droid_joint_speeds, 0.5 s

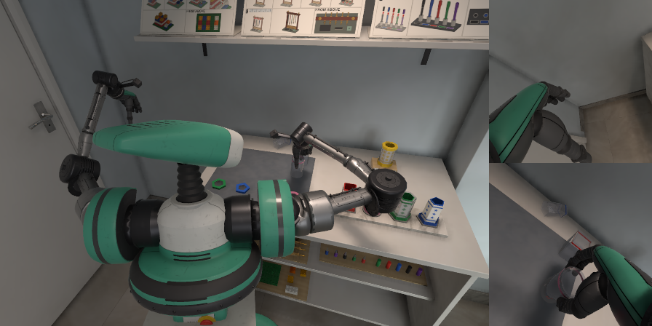R joints 123 82 -98 120 64 -74 59, 546 -351 100, 0 0 -100, 95 -32 0, 46, tips 15 15 124, 24 76 125, 6 76 125, -10 42 56, -22 42 51. L joints 106 43 -42 73 58 -98 15, 669 328 286, 0 0 -100, -100 0 0, 96, tips 15 12 123, 21 -106 124, 4 -106 125, -13 -107 122, -28 -104 102. Torso joints 114. Base. Camera -386 -146 784, 81 2 -59, -1 -100 -5

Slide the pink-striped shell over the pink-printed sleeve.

[0.06, 0.49, 0.15, 0.14, 0.17, -0.05, -0.41, 0.67, 0.000, 0.000, 0.000, 0.000, 0.000, 0.000, 0.000, 0.000, 0.000, 0.000, 0.000, 0.000, 0.000, 0.000, 0.000, 0.01, 0.00, 0.00, 0.00, 0.00, 0.00, 0.00, 0.00, 0.000, 0.000, 0.000, 0.000, 0.000, 0.000, 0.000, 0.000, 0.000, 0.000, 0.000, 0.000, 0.000, 0.000, 0.000, -0.002, 0.000, 0.000, 0.000]
